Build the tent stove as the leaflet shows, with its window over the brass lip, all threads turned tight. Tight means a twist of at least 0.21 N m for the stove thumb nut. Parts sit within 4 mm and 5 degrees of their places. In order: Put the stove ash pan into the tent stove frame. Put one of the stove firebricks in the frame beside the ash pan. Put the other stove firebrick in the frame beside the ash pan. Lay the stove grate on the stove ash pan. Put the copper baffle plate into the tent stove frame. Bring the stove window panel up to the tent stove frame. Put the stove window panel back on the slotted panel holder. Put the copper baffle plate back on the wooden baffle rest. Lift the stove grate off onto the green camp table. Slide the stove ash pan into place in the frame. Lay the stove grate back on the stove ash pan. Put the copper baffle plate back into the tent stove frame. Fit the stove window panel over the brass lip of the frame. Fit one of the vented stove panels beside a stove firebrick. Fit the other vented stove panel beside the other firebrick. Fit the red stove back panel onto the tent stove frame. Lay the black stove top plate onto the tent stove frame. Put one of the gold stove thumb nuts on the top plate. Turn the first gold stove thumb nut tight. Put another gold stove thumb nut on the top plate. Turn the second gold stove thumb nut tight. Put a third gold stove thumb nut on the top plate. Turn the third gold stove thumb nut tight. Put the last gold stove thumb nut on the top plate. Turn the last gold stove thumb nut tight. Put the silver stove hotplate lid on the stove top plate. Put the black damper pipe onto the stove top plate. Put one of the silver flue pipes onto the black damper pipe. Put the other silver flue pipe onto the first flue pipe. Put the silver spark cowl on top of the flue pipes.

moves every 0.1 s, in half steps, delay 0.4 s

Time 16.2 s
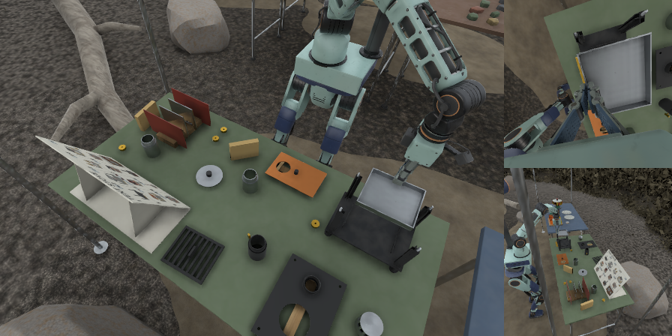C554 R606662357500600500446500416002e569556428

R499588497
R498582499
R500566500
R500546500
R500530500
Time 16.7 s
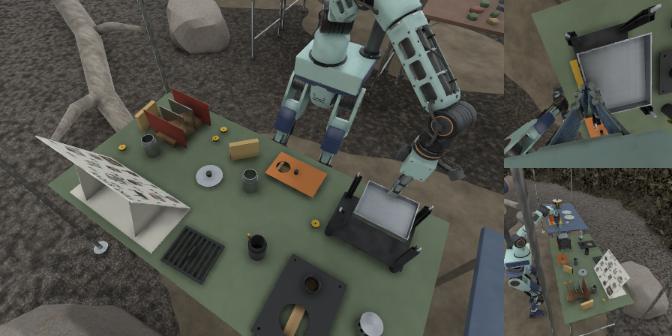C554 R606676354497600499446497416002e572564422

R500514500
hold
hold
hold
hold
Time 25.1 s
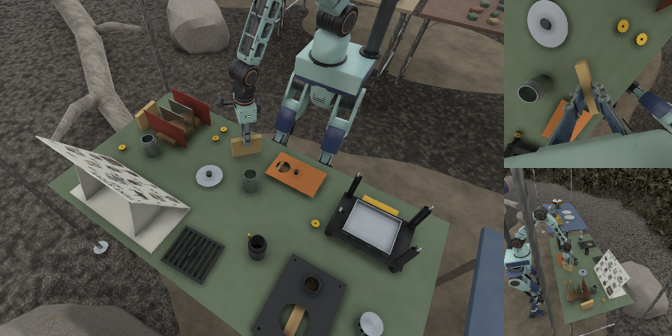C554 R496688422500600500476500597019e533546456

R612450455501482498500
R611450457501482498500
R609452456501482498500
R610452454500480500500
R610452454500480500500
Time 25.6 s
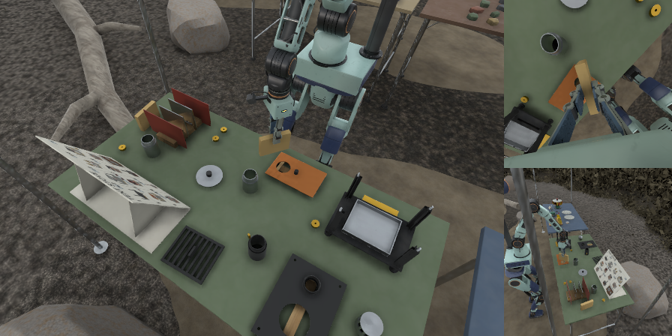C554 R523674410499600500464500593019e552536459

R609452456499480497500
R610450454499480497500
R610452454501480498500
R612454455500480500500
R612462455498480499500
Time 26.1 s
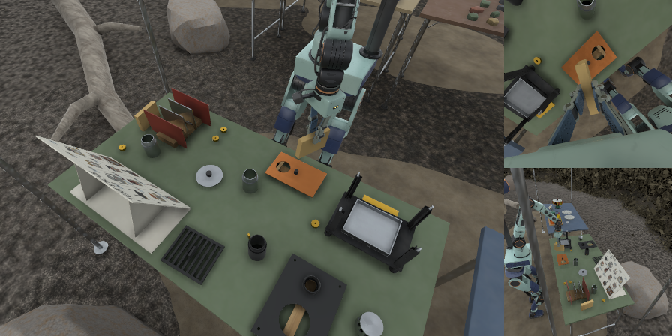C554 R554661398499600501448499586019e566532462

R615468452499480497500
R616480450499482497500
R619490450498482499500
R620494452498482499500
R620496452499484497500
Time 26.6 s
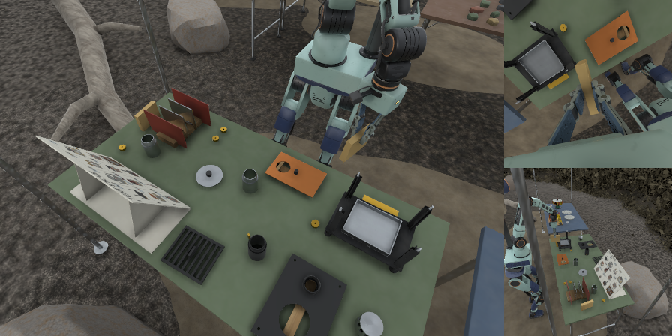C554 R585648386499600500433499574019e574532460

R618496451499484497500
R618496451498486499500
R606496456498488499500
R588498465498490499500
R567498472498492499500
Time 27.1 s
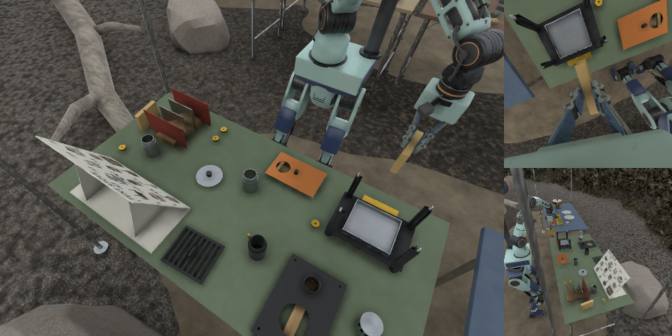C554 R617645373500600501422499562019e583540446

R547498479
R526498489499498497500
R509498496
hold
hold
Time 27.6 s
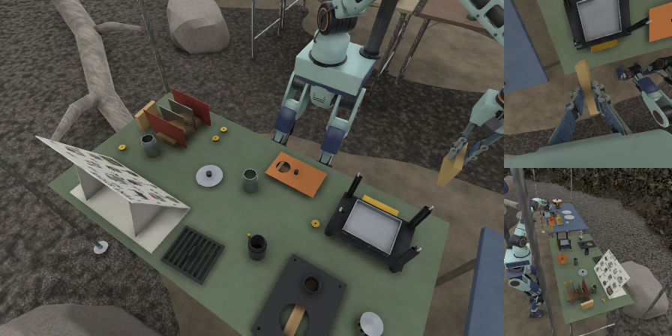C554 R643644363499600500415499553019e597553434

hold
B504499500
B515498500
B529496500
B543494499
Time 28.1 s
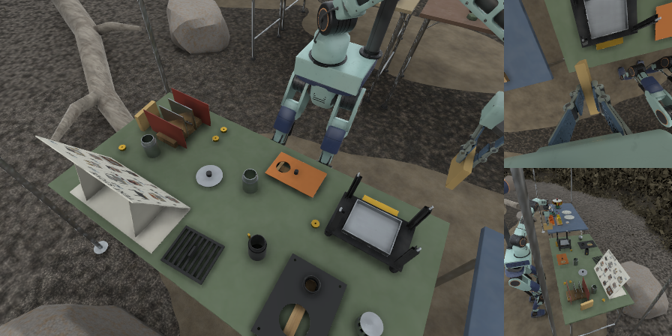C554 R647644361500600500415500553019e599555433

B553493499
B557492500
B556492500
B551493500
B542494499
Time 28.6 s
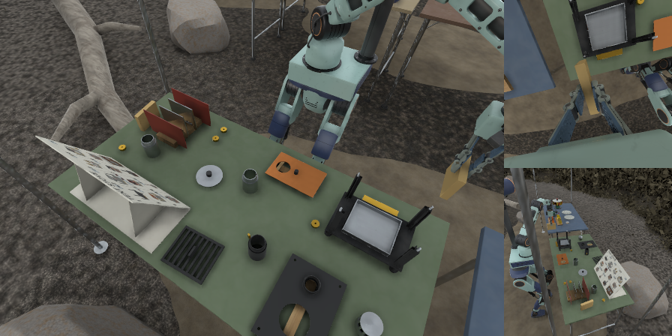C554 R637644351500600500415500553019e591555424

B528496499
B513498500
R504498502499500502500
hold
hold
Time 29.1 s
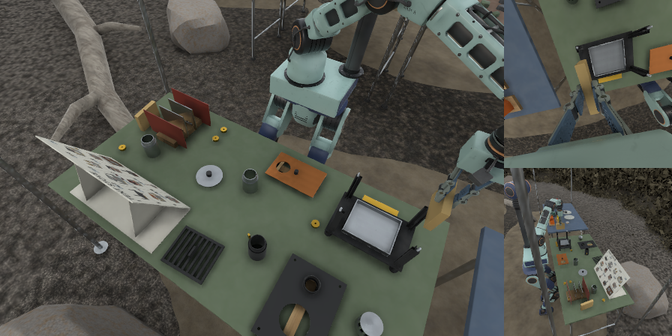C554 R619644329500600501415500553019e573555402

hold
hold
hold
R496508498
R493516496
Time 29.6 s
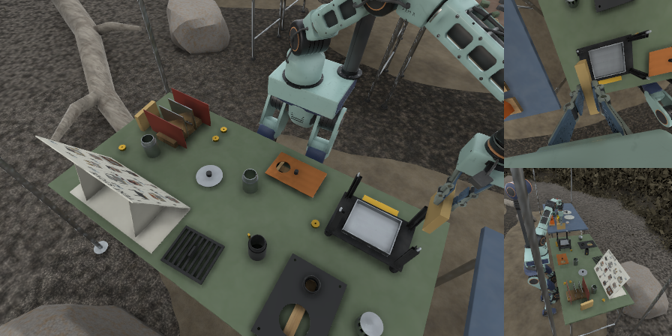C554 R618644329500600500415500553019e571555400

R490524497500502500500
R490528497
R495526497500502500500
R496518498
R500508500
R500502500
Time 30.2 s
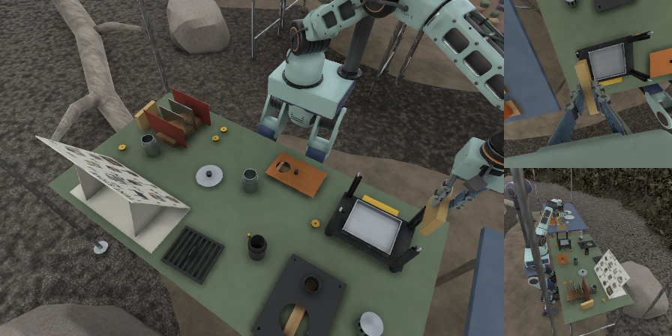C554 R617647328500600500415500553019e570556399

hold
hold
hold
hold
hold
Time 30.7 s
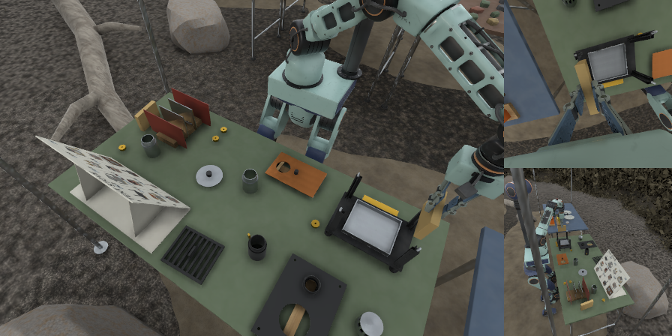C554 R616651328500600500416500554019e570557398

R500506500498500499500
R497516501
R497522501
R500524500
R500524500
R500526500
R500530500
R500538500
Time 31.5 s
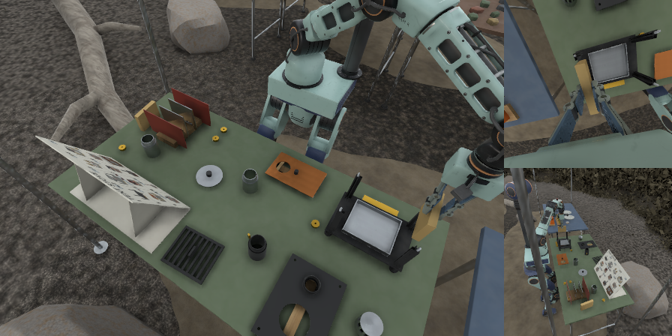C554 R616654328500600499416500554019e570557398

R500552500
R499568502
R500576500
R500576500498502499500
R500566500
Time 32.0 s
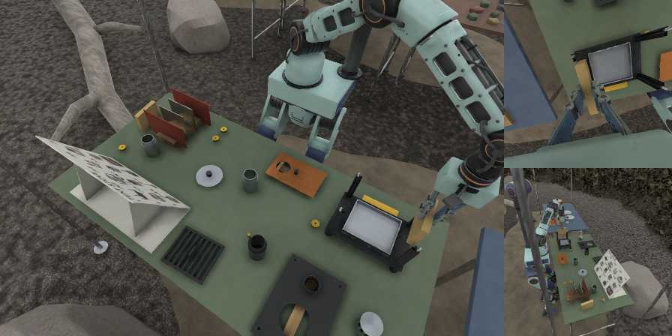C554 R616663327500600499416500554019e571560396

R500550500
R500536500
R500524500
R499512502
hold
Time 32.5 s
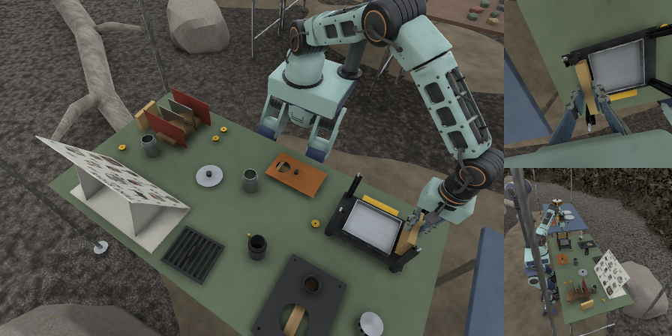C554 R616682327500600499416501554019e574568391

hold
R500504500500500500529
hold
hold
hold
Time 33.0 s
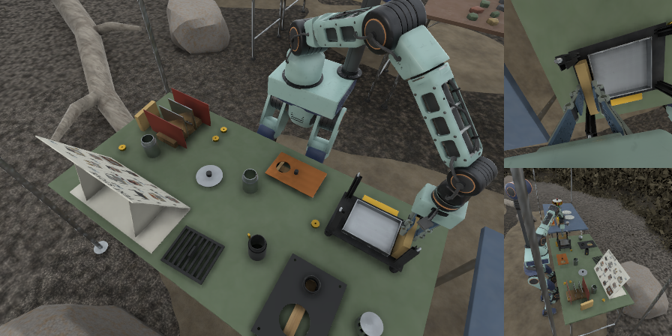C554 R616688327500600499416501554019e574571389

hold
hold
R500490500
R500474500
R497452501
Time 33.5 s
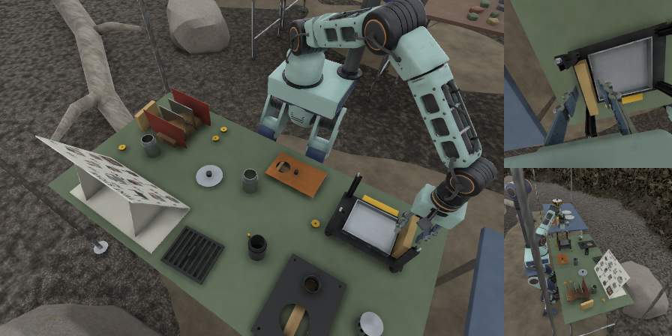C554 R616688327500600499416501554048e574571389

R494434503
R476434515
R448452534502498501500
R421472551
R404490563e438438542
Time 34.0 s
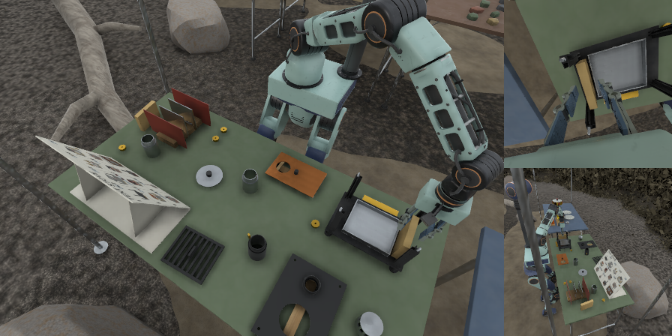C554 R616681327501600499416501555048e573568391

R394500569
R391502570
R394502569502498501500
R391502570
R392502568
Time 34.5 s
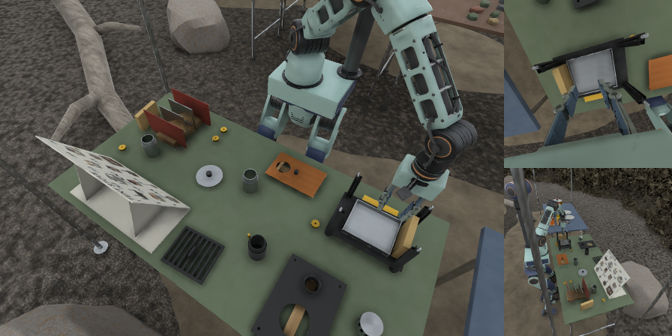C554 R597672340501600499416501554048e562552400

R391502570
R394502569
R395502567502498501500
R395502567
R394502569
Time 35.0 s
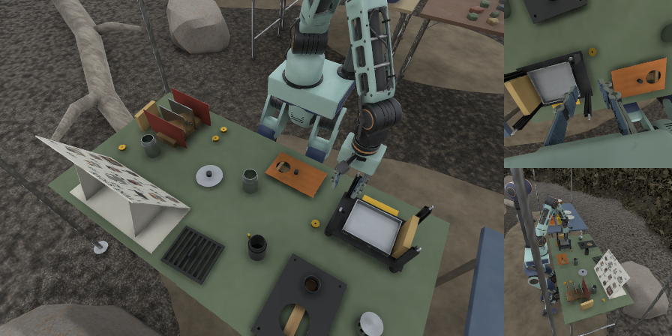C554 R567673358501600499415501553048e548540414

R394502569
R395502567500498500500
R395504567
R392504568
R393502566501498503500
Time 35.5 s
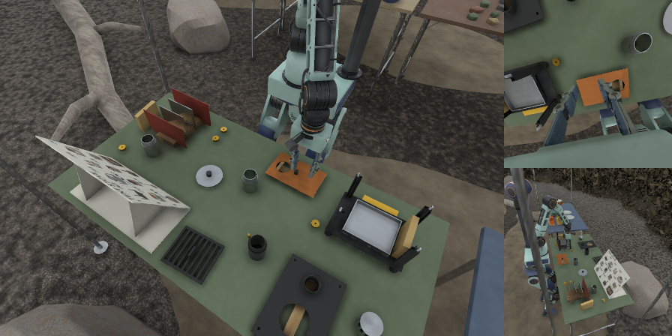C554 R538673377501600499415501552048e537533428

R393502566
R395502567
R394502569
R392502568502498501500
R393502566
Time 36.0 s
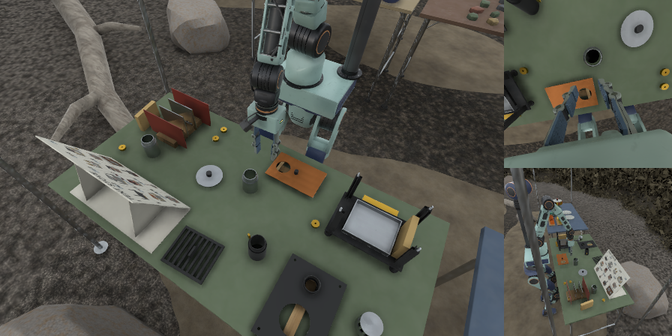C554 R509674395501600499414502551048e529530439

R391504567501498503500
R392504568
R391502567501498503500
R392502565e446520530
R391504567
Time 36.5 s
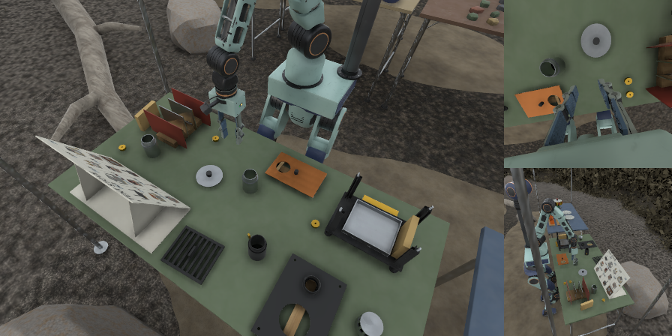C554 R480675414501600499414501550048e518532445

R392504568
R393502566499498502500
R392502568
R392504568
R393504566
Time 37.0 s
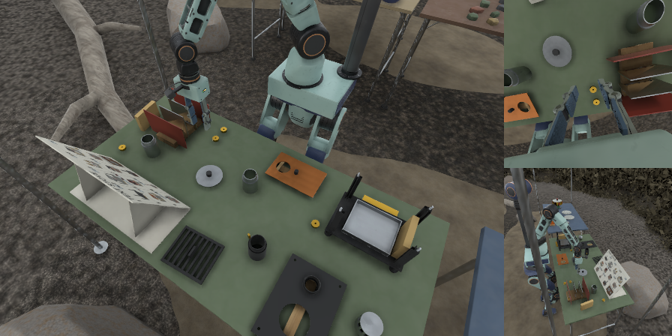C554 R450675432501600500413501549048e503537453

R393504566501498503500
R393502566
R393502566
R393504566
R406506559
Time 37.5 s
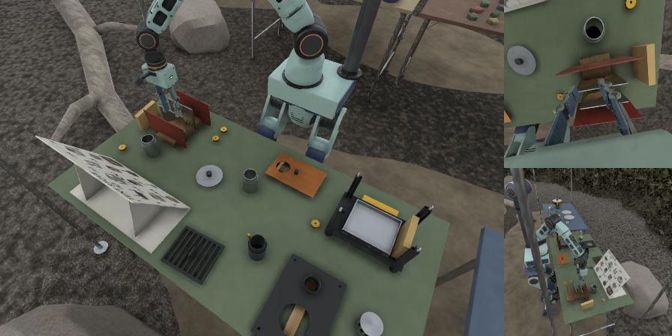C554 R421676451501600499412501548048e487548462

R420510551
R443516536
R467522519
R485518508
hold
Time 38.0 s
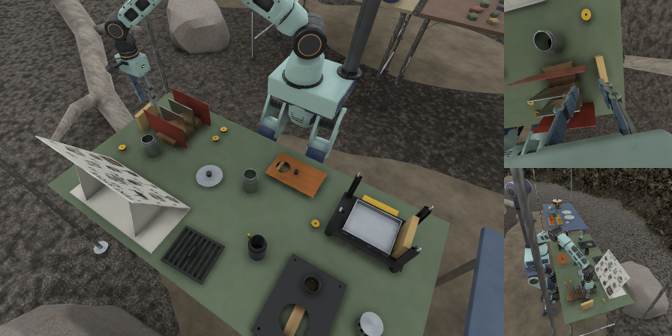C554 R394677468501600500412501547048e473565469

hold
hold
hold
hold
R496512503500496500500
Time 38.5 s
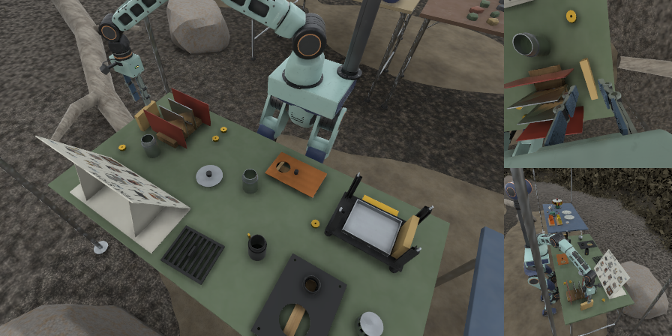C554 R388681472500600500412500548048e467575471

R495524506499494502500
R495538504
R498544504
R499548502
R502548501
R500536500500500500500
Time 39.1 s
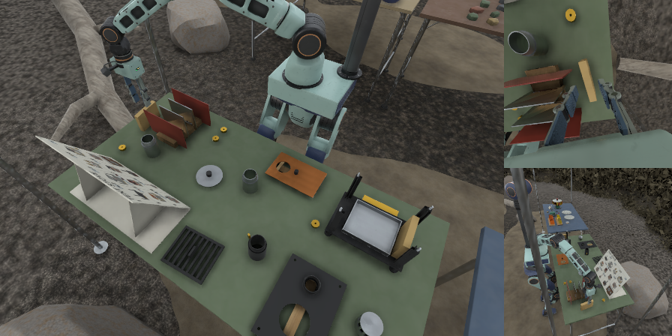C554 R387684473499600500411500545048e467576472

R500526500
hold
R500504500
hold
hold
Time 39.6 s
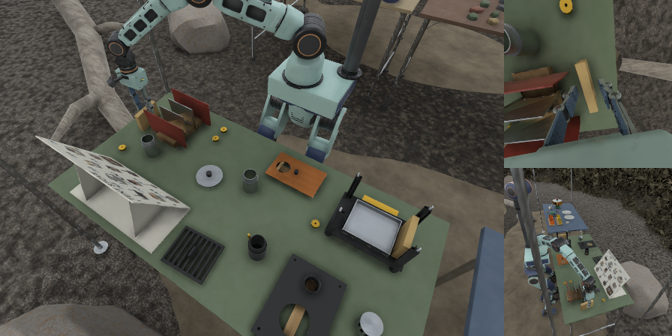C554 R387696473500600500411500545048e464582472

R500500500500500500461
hold
hold
hold
hold
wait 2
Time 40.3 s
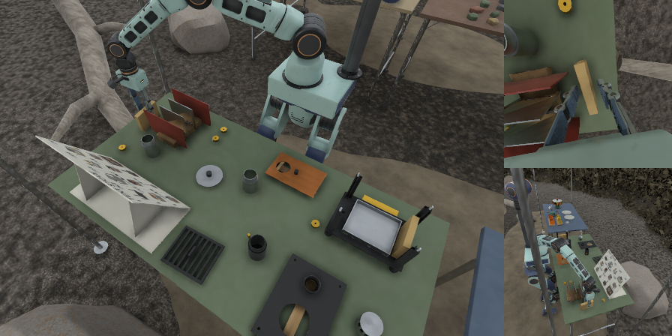C554 R387697473500600500411500545041e463583472

hold
R500492500
R500474500
R500450500
R500428500
R500414500
